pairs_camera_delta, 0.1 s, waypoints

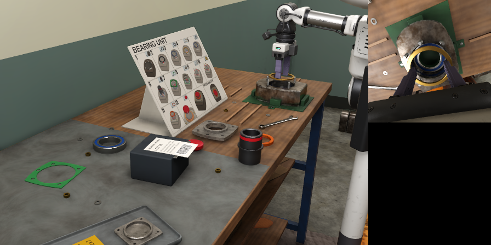R 366 -181 1525, 0 93 37, 58 -30 75, 59. Base. Camera 1360, 0 -93 -38

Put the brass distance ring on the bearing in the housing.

position x=+0 y=+7 z=+3 rotation rx=+0.0 ry=-0.2 rz=-0.2 grip=+6 | base forward=+0 left=+0 turn_left=+0.0
